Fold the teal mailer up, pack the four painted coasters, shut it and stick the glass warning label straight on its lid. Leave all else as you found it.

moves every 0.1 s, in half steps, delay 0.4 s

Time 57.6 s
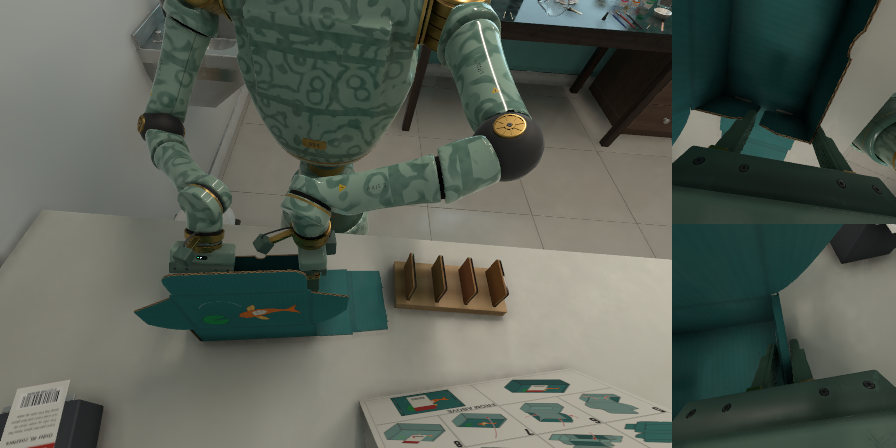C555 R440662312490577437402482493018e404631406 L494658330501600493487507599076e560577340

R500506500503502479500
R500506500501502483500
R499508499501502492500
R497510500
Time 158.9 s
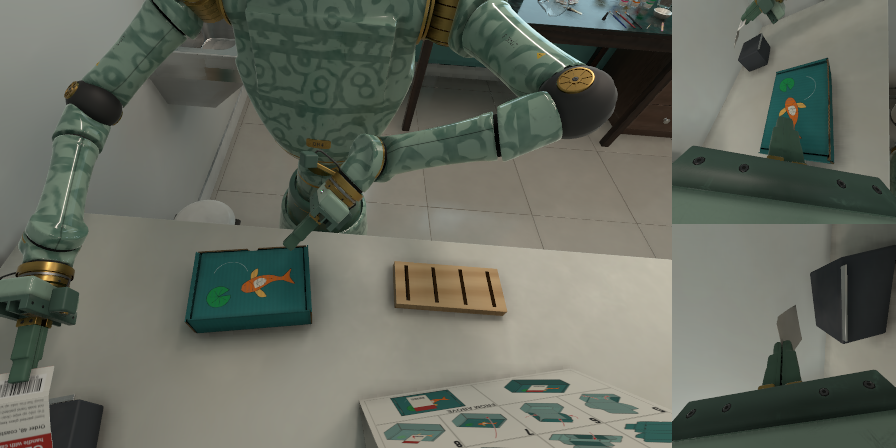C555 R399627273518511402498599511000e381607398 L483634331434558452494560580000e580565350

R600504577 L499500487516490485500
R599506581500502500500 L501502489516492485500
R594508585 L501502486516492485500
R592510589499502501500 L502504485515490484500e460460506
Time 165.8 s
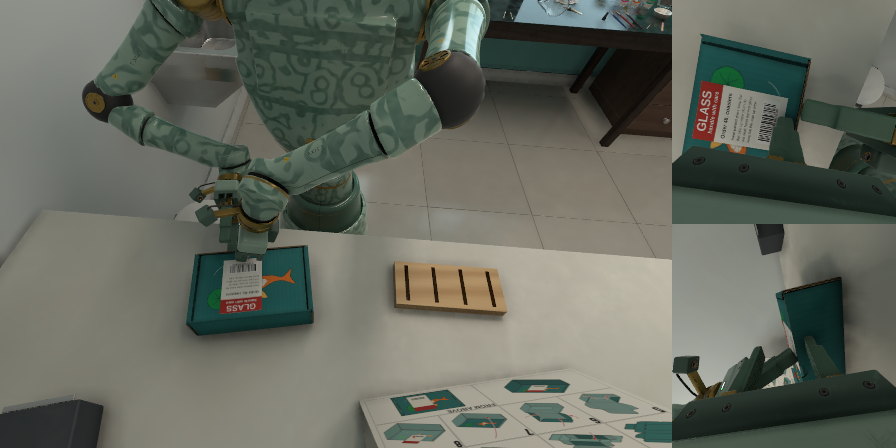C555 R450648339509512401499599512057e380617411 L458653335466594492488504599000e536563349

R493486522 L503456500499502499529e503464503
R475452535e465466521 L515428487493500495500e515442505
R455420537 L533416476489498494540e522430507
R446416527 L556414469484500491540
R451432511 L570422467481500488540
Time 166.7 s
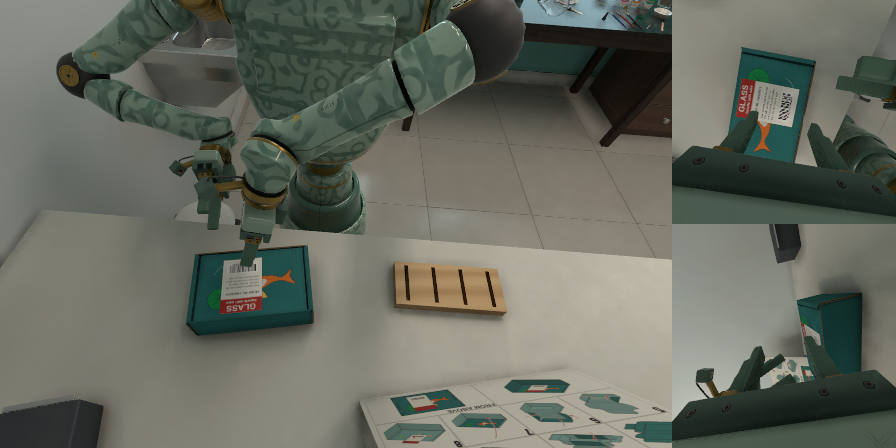C555 R441633346509512401499599512057e370606418 L466633331472594483489514598083e541547351

hold
hold
hold
hold
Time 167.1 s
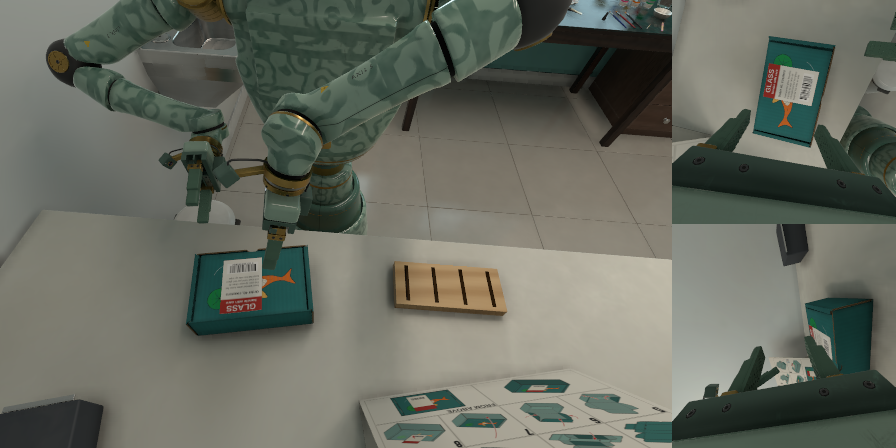C555 R438630346509512401499599512057e367601420 L476625327476594477489521597090e550537353

hold
hold
hold
hold
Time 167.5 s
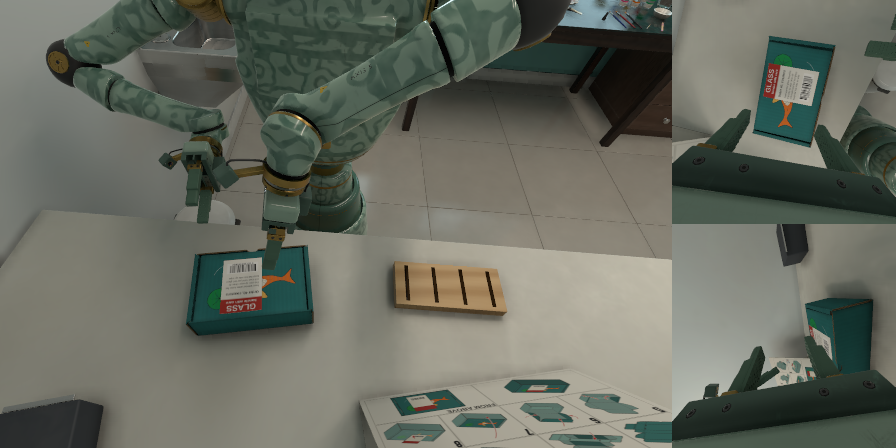C555 R438630346509512401499599512057e367601420 L476625327477594477489521597090e550537353

hold
hold
hold
hold
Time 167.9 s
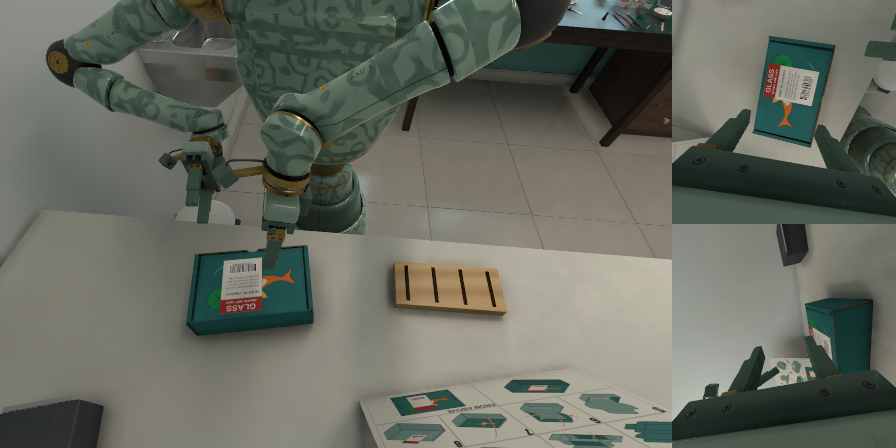C555 R438630346509512401499599512057e367601420 L476625327477594477489521597090e550537353

done
